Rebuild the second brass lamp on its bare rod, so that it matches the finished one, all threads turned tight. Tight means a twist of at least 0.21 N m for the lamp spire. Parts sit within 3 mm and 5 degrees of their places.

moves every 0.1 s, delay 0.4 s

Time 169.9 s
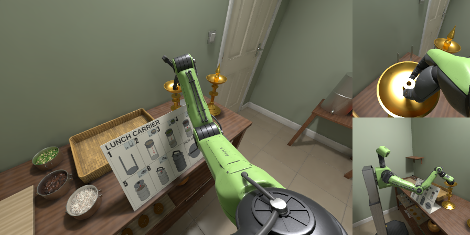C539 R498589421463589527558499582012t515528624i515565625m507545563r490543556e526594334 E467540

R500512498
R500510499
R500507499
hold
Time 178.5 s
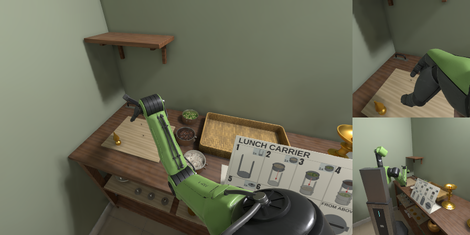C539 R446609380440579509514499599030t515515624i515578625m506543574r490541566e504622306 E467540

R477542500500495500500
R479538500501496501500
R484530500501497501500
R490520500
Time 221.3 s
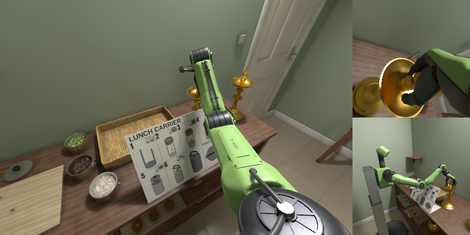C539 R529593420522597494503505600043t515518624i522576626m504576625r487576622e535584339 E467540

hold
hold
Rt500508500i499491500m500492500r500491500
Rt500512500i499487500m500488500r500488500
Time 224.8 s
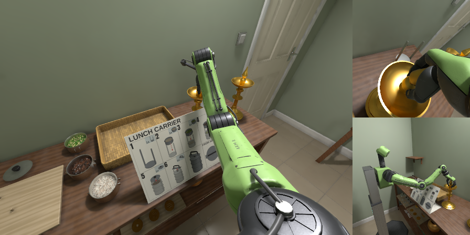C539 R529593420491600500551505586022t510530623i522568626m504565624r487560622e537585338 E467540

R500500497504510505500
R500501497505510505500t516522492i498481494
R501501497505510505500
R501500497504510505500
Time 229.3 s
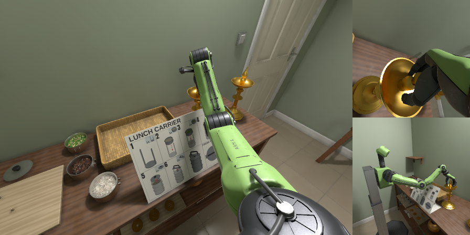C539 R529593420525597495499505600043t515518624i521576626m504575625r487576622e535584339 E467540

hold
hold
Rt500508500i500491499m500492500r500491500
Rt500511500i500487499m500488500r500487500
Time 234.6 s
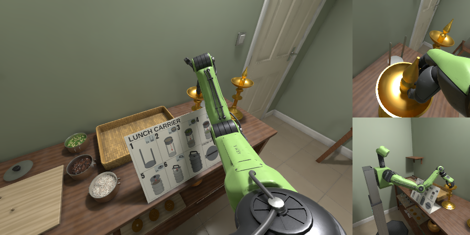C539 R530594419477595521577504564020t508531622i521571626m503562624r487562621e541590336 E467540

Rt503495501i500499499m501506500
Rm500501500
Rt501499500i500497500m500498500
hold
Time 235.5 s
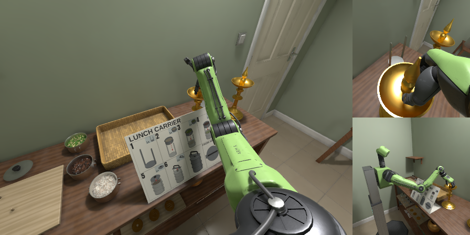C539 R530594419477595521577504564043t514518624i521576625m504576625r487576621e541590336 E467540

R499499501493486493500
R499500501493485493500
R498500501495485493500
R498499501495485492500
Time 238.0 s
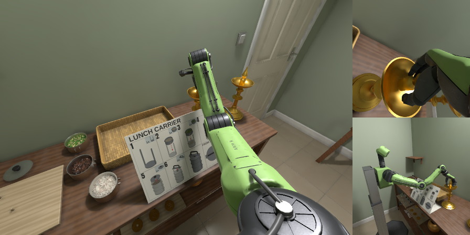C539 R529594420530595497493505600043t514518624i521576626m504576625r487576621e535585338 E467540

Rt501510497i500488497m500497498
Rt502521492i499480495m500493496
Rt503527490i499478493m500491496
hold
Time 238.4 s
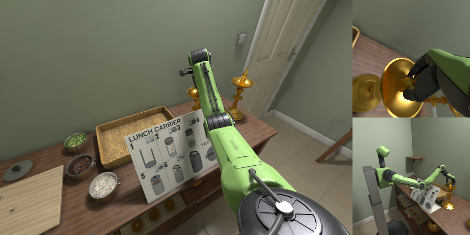C539 R529593420530596497493505600026t515527625i521571626m504567626r487563621e535585338 E467540

Rt502527490i499477493m501490497r500498500
hold
R500499499500503502500
R501499499500506504500t503526490i498478493
R501500499500508505500t503525491i498479494m501491497
R502500499500509506500t503523492i498480494
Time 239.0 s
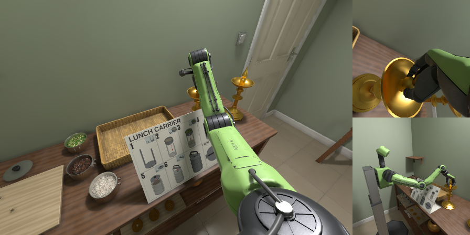C539 R529594420529596497493505600023t515529624i522569626m504566625r487560621e535585338 E467540

R502499498500510506500i499481494m500492497
R502499498500510506500t504522493
R502500498500510506500t505521493i499482495
R502499498500510506500
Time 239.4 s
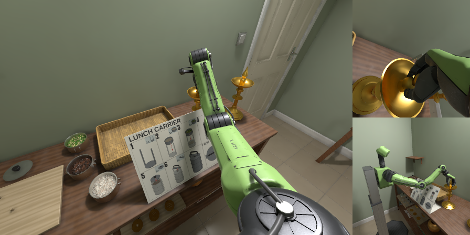C539 R529594420522597495503504600023t514529624i521569626m504566625r487560621e535584339 E467540

R502499498501511506500t507521493i498483495
R502499498501511506500
R502499498501511506500
R501499498502510505500t509520493m501493497
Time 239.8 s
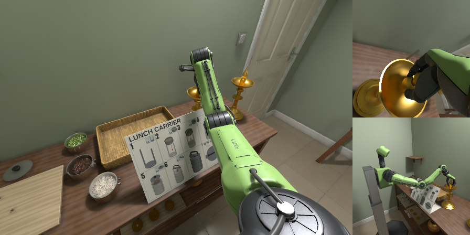C539 R529594420513599493517505598023t512529624i522568626m503566625r487560621e535583339 E467540

R501499497502510505500t510520494m501494498
R502499497502511505500
R502500497502511505500t511520494
R501500497502511505500t512520493
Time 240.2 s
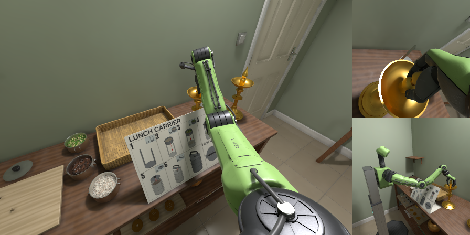C539 R529594420503600494531505595022t511529624i522568626m503565625r487560621e536583339 E467540

R501500497502511505500
R501500497503511505500t513520494
R501500497503511505500
R501500497503511505500t514520493m500493498
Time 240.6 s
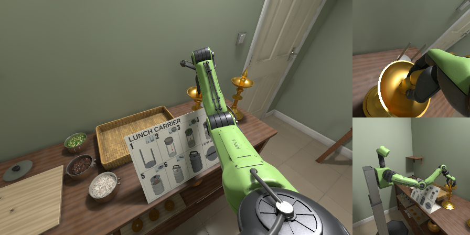C539 R529594420495600497545505589022t510529623i522568626m504565625r487560621e537584338 E467540

R500500497504510505500
R500500497504510505500t515520493m500494498
R500500497504511505500
R501500497504511505500
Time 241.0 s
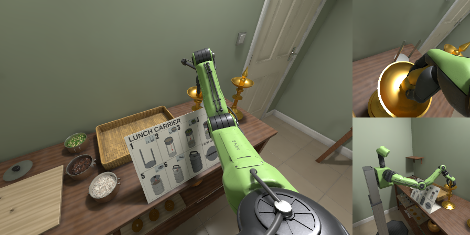C539 R529594420487599503557505582022t510529623i522568626m504565625r487560621e538585338 E467540

R501500497505510505500t516520493
R500500497505510505500
R500500498504509504500
R499500499504507504500
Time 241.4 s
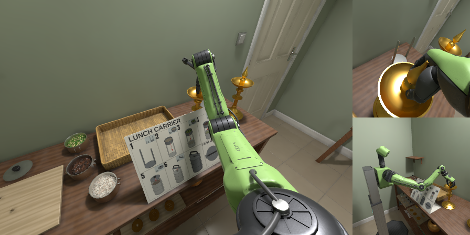C539 R529594420481598511568504574022t511529623i522568626m504565625r487560621e539587337 E467540

hold
Ri499482494m500498499
hold
hold
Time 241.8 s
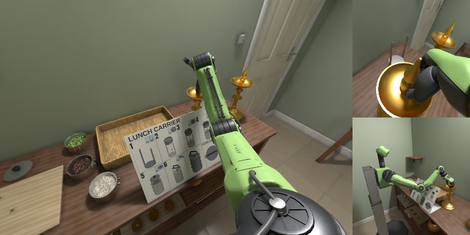C539 R529594420477595520576505565021t512530623i521568626m504563624r487560621e540590336 E467540

Rt507510498i499491498m500499500
Rt500499500i499500500m500499500
Rt500498500i500501500m500501500r500502500
Rt501497500i500502500m500503500r500503500
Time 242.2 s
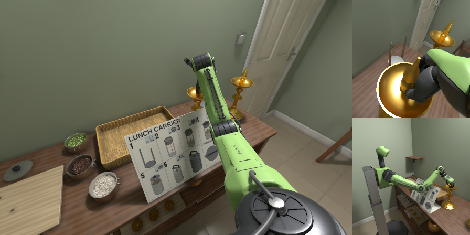C539 R529594419477595520576505564021t513530623i521568626m504563624r487560621e540590336 E467540

Rt501497500i500503500m500504500r500505500
Rt502492500i500506499m501509500r500512500
Rt502491500i500506499m501511500r500513500
Rt502493501i500503500m501510501r500511500
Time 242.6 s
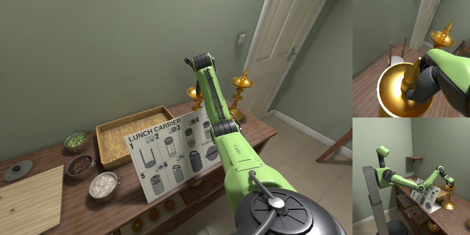C539 R530594419477595521577505564025t511527623i521571626m503564624r487561621e541590336 E467540

R501500500i500501500m500504501
Rt501499501i500499500
hold
Rm500499500
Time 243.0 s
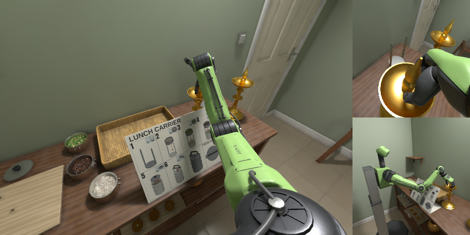C539 R529594419477595521576505564040t514520623i521576625m504574624r487573621e541590336 E467540

hold
R499499499
hold
R499497500t500495500i500504500m500505500r500504500
R500492500500499500500
R503488498m500504500r500504500
R507485494500501499500
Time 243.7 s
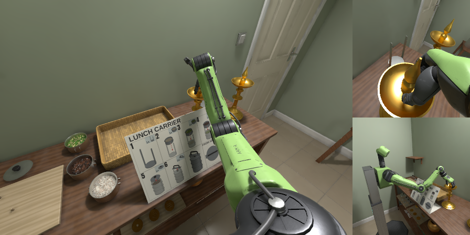C539 R529594419477595521576505564043t515518624i521576626m504576625r487576621e541590336 E467540

R517482492499504499500
R529480493499506499500
R539478497500508498500
R546477501502509499500
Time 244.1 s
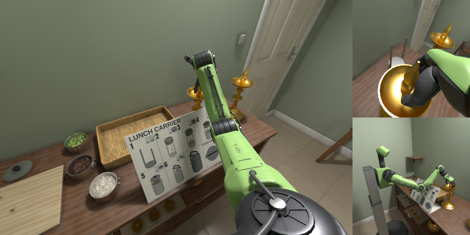C539 R530590419477595521576504565052t514513624i521580626m504580625r487580621e542588337 E467540

R547477504503508499500
R545478505504508499500
R538483504503506500500
R528487502503505500500
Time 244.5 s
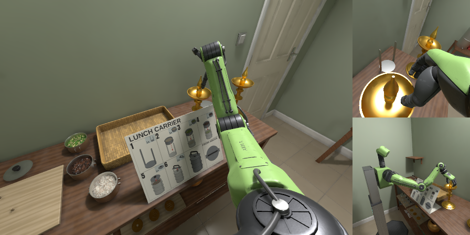C539 R541582417480596522581503558052t514513624i521580626m504580625r487581621e547584337 E467540

R516492501
R506497500
hold
hold
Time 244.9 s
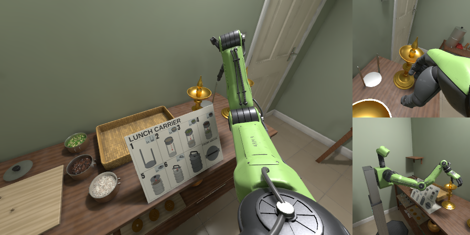C539 R562572419484594529588500548052t514513624i521580626m504580625r487581621e556575337 E467540

hold
hold
hold
hold
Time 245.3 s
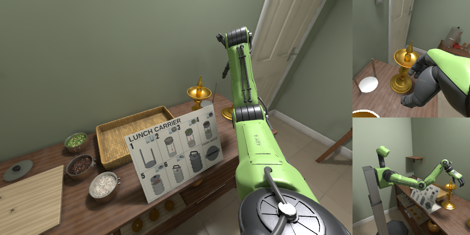C539 R565571420485594530588500547052t514513624i521580626m504580625r487581621e557575337 E467540

hold
hold
hold
hold
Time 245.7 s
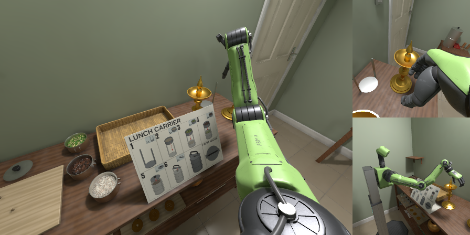C539 R565571420485594530588499547052t514513624i521580626m504580625r487581621e557575337 E467540

hold
hold
hold
hold
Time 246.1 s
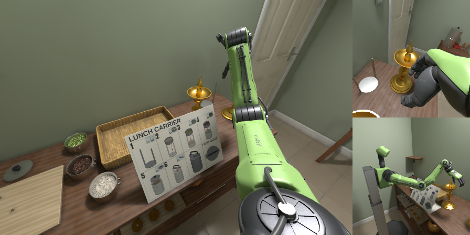C539 R565571420485594530588499547052t514513624i521580626m504580625r487581621e557575337 E467540

done
